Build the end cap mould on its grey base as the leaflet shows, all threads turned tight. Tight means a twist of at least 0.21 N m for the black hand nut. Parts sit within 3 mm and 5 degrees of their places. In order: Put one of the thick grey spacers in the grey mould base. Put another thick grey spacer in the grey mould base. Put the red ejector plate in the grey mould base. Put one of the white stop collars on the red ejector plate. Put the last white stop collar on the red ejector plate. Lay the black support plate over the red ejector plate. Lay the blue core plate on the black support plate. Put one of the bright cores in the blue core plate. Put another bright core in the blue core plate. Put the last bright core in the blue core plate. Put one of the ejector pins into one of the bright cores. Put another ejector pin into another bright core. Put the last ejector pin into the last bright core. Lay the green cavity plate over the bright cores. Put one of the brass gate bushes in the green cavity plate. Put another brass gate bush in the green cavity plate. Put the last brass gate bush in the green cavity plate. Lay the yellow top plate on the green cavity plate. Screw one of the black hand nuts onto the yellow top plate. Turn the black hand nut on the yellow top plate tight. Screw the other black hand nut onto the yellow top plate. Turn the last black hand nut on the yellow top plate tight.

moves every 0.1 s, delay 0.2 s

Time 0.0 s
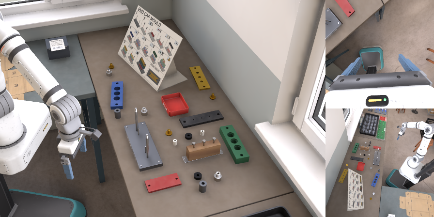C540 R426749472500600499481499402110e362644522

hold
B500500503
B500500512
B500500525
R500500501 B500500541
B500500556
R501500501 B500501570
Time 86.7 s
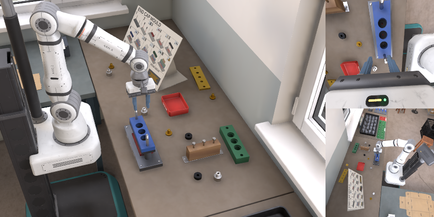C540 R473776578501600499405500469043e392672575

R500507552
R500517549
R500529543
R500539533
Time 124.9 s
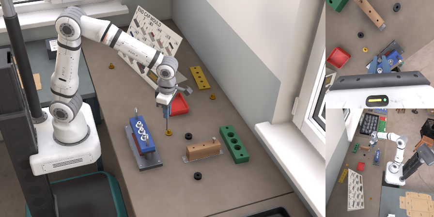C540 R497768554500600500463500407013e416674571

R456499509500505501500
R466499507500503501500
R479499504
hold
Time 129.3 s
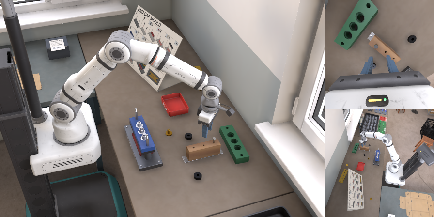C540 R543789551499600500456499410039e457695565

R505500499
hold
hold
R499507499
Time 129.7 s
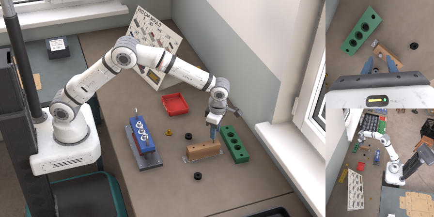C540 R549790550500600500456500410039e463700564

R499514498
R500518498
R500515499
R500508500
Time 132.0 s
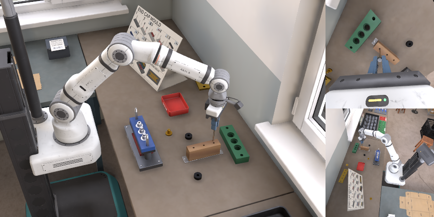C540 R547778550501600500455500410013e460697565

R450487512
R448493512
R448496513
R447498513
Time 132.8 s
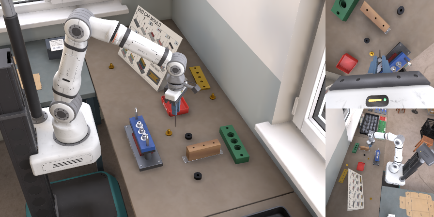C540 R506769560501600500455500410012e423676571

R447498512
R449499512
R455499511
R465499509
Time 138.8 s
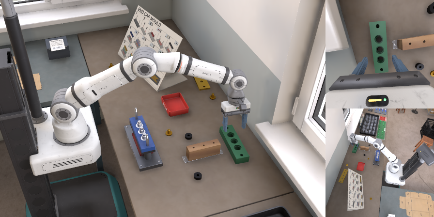C540 R572796564504598483403500475072e479718575

R500529498
R500532499
R500529500
R500522500
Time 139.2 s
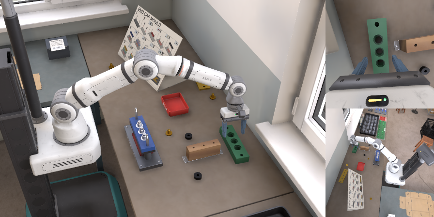C540 R571805563504598483403500475072e480721575

R500515500
R500507500
hold
R499500500
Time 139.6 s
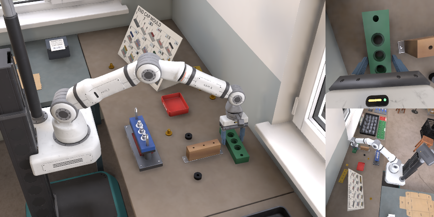C540 R572815563504598483403500475072e482725575

hold
R500500500
R500500500500500500460
R500500500500500500460
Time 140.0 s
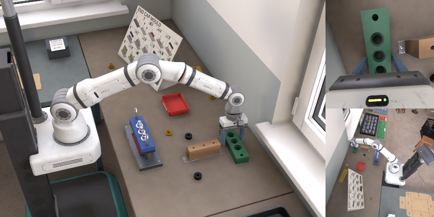C540 R571816563504598483403500475072e482725575

R500499500500500500460
R500499500500500500460
R500499500500500500490
R500500500500500500490
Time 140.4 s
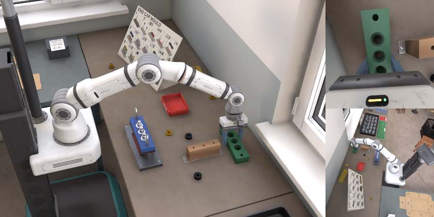C540 R571816563504598483403500475058e482725575

R500498500500500500490
R499488500
R497475500
R491458500
R482447500500499499500
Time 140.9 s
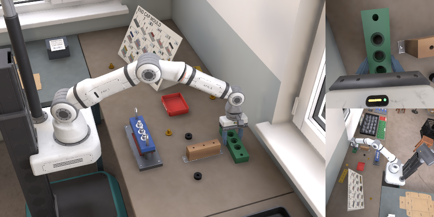C540 R571814563504599483403499475058e482724575

R471448501
R462455501499498500500
R456463501
R452468501499499500500
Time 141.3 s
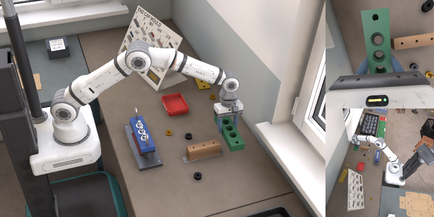C540 R562795563505599484403500474058e473710574

R449472501500499500500
R448475502
R447477501499499500500
R447478501499498500500
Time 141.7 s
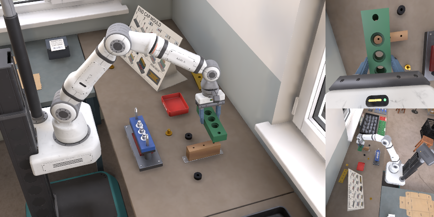C540 R542783564505599484404500472058e455693575

R447478502
R447479502
R446482502499499501500
R448486501
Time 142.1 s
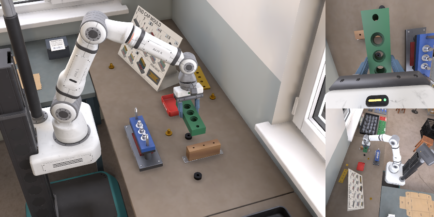C540 R520775564506599484405501470058e435680575

R459495501500499500500
R472503501500499500500
R486504500
hold
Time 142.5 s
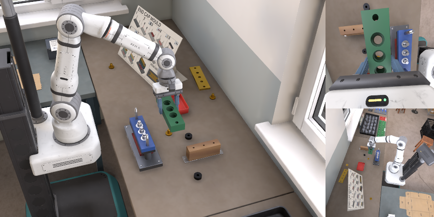C540 R500772565506599484405501469058e415674575

hold
hold
R490498499
R479499498499500499500
R469499498
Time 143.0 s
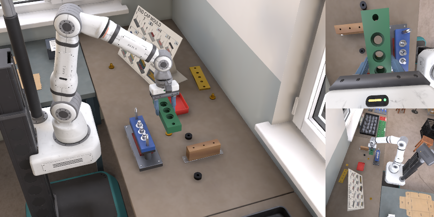C540 R498774565505599484405500468058e413674575

R465499498
R463499497
R464500497499500499500
R468501497
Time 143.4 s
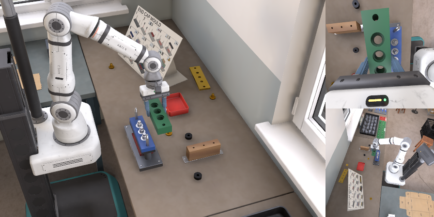C540 R487775564506598484405501468058e402672575

R475503498
R485504499
R494506499
R499508500
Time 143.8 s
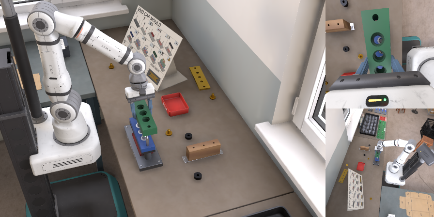C540 R474776563507598483405502468058e389672575

R500509500
R500505500
hold
hold
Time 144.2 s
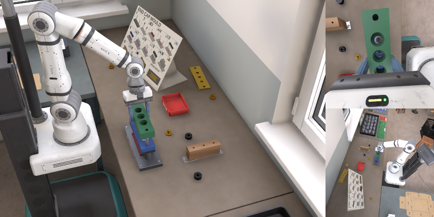C540 R472781563507598483405501468058e391672575

hold
R500504501
R500512501
R500520500
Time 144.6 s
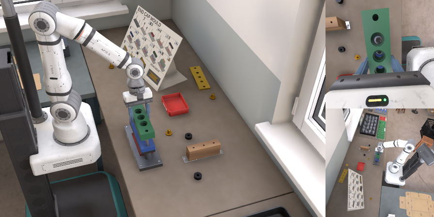C540 R472782563507598483405501468058e391672575

R500523500
R500519500
R499512500
R499504500
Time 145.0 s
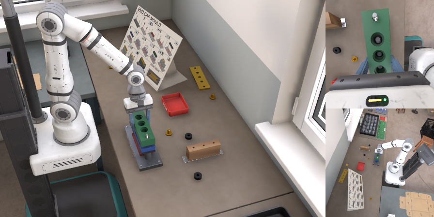C540 R472791563507598484405501468058e398672575

hold
hold
R500502500501500500512
hold
hold
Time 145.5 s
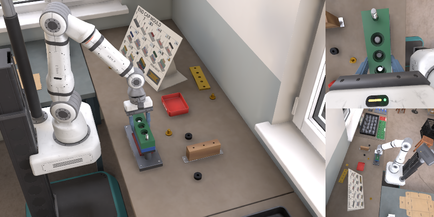C540 R472793563507598482405501468058e401672575

hold
hold
hold
R500493500
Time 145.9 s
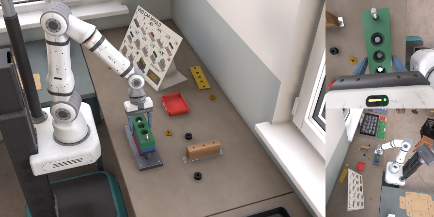C540 R472794563507598483405501468070e401672575

R500482500
R503470502501500500468
R508459505502500501500
R519461510503500501500
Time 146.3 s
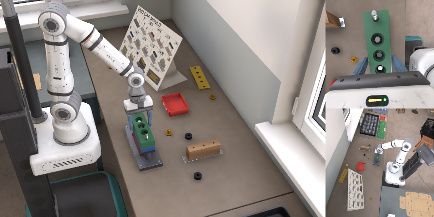C540 R472791563507598483405501468070e398672575

R533474518504500501500
R544491523504500502500
R548504525505500503500
R543518523505500502500
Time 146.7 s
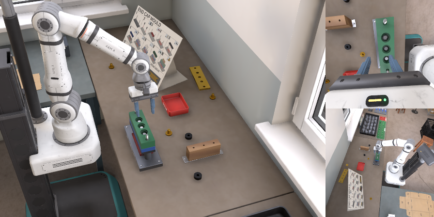C540 R480776567506599487405501468049e396672575

R535533519505500501500
R524544514505500501500
R515550509505500501500
R507547505504500501500
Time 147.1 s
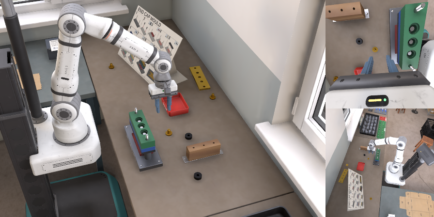C540 R498783577502600494405500469038e418675577

R502538502503500501500
R500523500
R500510500
hold
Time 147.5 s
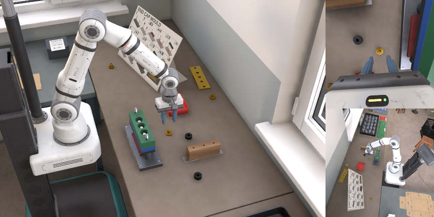C540 R502802579500600499405499468038e434680577

hold
hold
R500506500
R500513500
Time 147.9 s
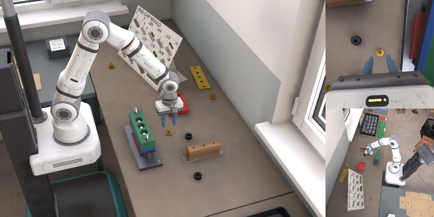C540 R502804579500600500405500468038e436681577

R500520500
R500521500
R500519500
R500514500
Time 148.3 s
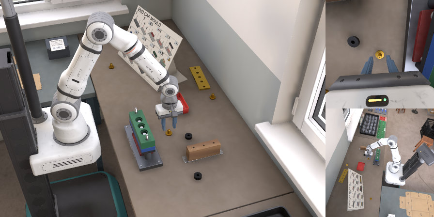C540 R502810579500600500405500468038e439683577

hold
R500502500
hold
hold
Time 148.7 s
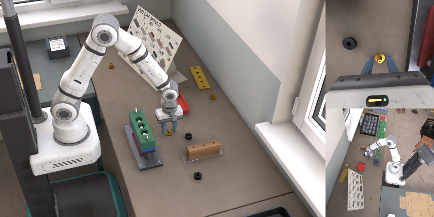C540 R502815579500600500405500468038e443685578

R500499500500500500462
hold
hold
hold
hold
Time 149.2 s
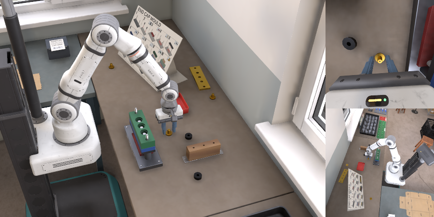C540 R502815579500600500405500468031e443685578

hold
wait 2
R499498500
R499488500
R499475500
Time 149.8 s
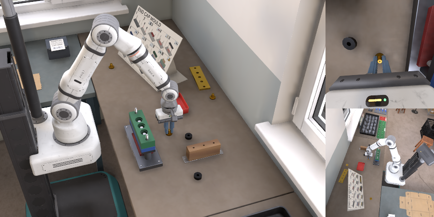C540 R502815579500600500405500468013e443685578

R498459499
R495449498
R489445496
R482448494
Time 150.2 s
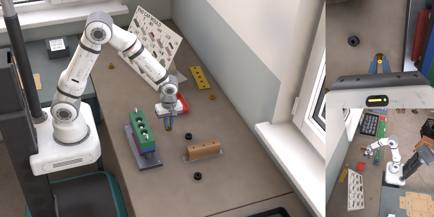C540 R502805579500600500405500468013e436681577

R471457490
R460468486
R452481484
R450491483
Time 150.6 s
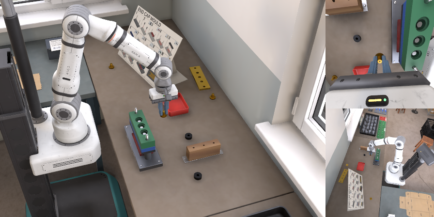C540 R494784577500600500405500468013e416674576

R457496486
R468498490
R484499495
R495500498
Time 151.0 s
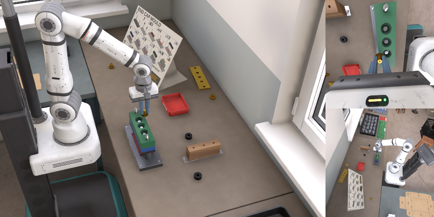C540 R474779570500600500405500469013e395672575

hold
hold
R500506500
R500512500
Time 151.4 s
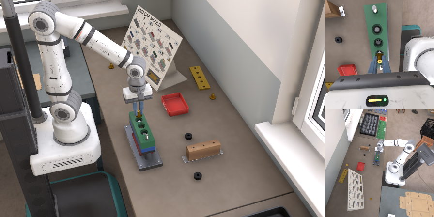C540 R470779569500600500405500469013e391672576

R501513500
R500510500
R500510500
R500509500
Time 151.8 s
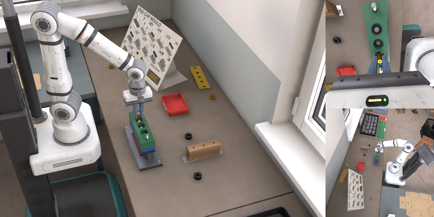C540 R470782569500600500405500468013e394672575

R500506500
hold
hold
R500501500500500500513
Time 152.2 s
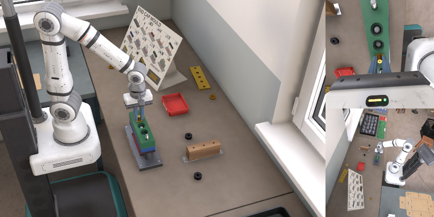C540 R470786569500600500405500468013e396672575

hold
hold
hold
hold
hold
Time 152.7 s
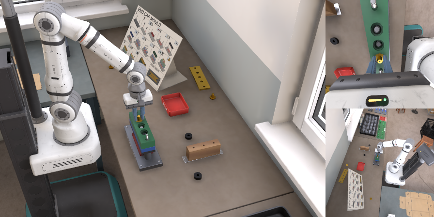C540 R470786569500600500405500468023e396672575

R500494500
R500484500
R497475508500500500512
R492472523
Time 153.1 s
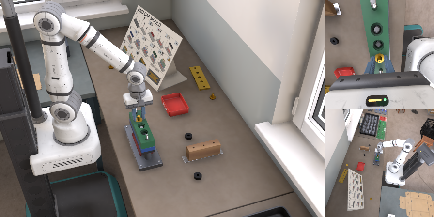C540 R470785569500600500405500468026e395672575

R487479538
R485491546
R484502550
R483508551
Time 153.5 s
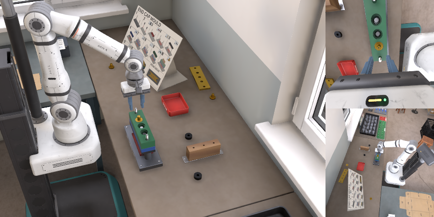C540 R467775577500600499405500469038e386672575

R483511551
R483512551
R484513551
R483513551
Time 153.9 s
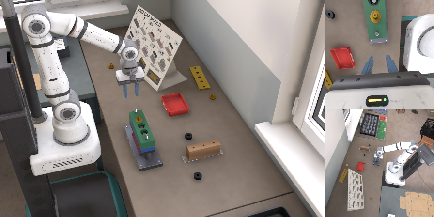C540 R460777598501600499405500468038e384672572

R483513551
R483513551
R484513551500500500500
R484513551
